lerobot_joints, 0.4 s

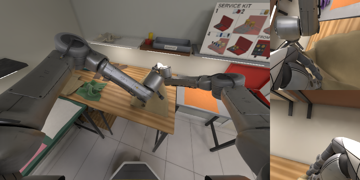R joints 70 44 -93 70 2 -31 137, 892 -177 119, 48 36 -80, 87 -35 36, 0, tips 17 39 133, 25 50 134, 7 50 135, -11 51 132. L joints 98 24 -102 114 43 -79 78, 590 -85 159, 28 38 -88, -80 60 1, 0, tips 19 -52 133, 28 -63 134, 5 -60 136, -11 -57 132. Torso joints 691. Base. Head 0 45. Camera 139 -2 612, 70 0 -71, 0 -100 0
{"right_j1.pos": 70.4, "right_j2.pos": 43.8, "right_j3.pos": -92.9, "right_j4.pos": 69.5, "right_j5.pos": 2.2, "right_j6.pos": -31.3, "right_j7.pos": 136.5, "right_grip.pos": 0, "right_thumb_x.pos": 16.8, "right_thumb_y.pos": 39.4, "right_thumb_z.pos": 133.4, "right_index_x.pos": 25.1, "right_index_y.pos": 50.3, "right_index_z.pos": 134.4, "right_middle_x.pos": 7.2, "right_middle_y.pos": 50.3, "right_middle_z.pos": 134.6, "right_ring_x.pos": -11.1, "right_ring_y.pos": 51.4, "right_ring_z.pos": 131.6, "left_j1.pos": 97.9, "left_j2.pos": 24.2, "left_j3.pos": -101.5, "left_j4.pos": 114.5, "left_j5.pos": 42.7, "left_j6.pos": -78.7, "left_j7.pos": 78.3, "left_grip.pos": 0, "left_thumb_x.pos": 18.8, "left_thumb_y.pos": -51.8, "left_thumb_z.pos": 133.0, "left_index_x.pos": 27.6, "left_index_y.pos": -63.3, "left_index_z.pos": 134.4, "left_middle_x.pos": 4.6, "left_middle_y.pos": -59.7, "left_middle_z.pos": 135.7, "left_ring_x.pos": -11.1, "left_ring_y.pos": -56.8, "left_ring_z.pos": 131.6, "t1.pos": 690.9, "forward.pos": 0.0, "left.pos": 0.0, "turn_left.pos": 0.0, "pan.pos": 0.0, "tilt.pos": 45.0}

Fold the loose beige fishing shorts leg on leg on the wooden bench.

{"right_j1.pos": 67.7, "right_j2.pos": 45.6, "right_j3.pos": -90.4, "right_j4.pos": 68.2, "right_j5.pos": 0.5, "right_j6.pos": -26.1, "right_j7.pos": 137.6, "right_grip.pos": 0, "right_thumb_x.pos": 21.7, "right_thumb_y.pos": 80.1, "right_thumb_z.pos": 111.4, "right_index_x.pos": 17.7, "right_index_y.pos": 28.1, "right_index_z.pos": 121.9, "right_middle_x.pos": 5.2, "right_middle_y.pos": 39.2, "right_middle_z.pos": 127.9, "right_ring_x.pos": -11.1, "right_ring_y.pos": 51.7, "right_ring_z.pos": 131.6, "left_j1.pos": 98.3, "left_j2.pos": 17.4, "left_j3.pos": -103.0, "left_j4.pos": 110.0, "left_j5.pos": 42.7, "left_j6.pos": -80.7, "left_j7.pos": 79.6, "left_grip.pos": 0, "left_thumb_x.pos": 23.5, "left_thumb_y.pos": -89.1, "left_thumb_z.pos": 109.4, "left_index_x.pos": 21.8, "left_index_y.pos": -42.6, "left_index_z.pos": 124.9, "left_middle_x.pos": 5.5, "left_middle_y.pos": -44.8, "left_middle_z.pos": 128.6, "left_ring_x.pos": -11.1, "left_ring_y.pos": -56.7, "left_ring_z.pos": 131.6, "t1.pos": 691.6, "forward.pos": -0.1, "left.pos": -0.1, "turn_left.pos": 0.0, "pan.pos": 0.0, "tilt.pos": 45.1}
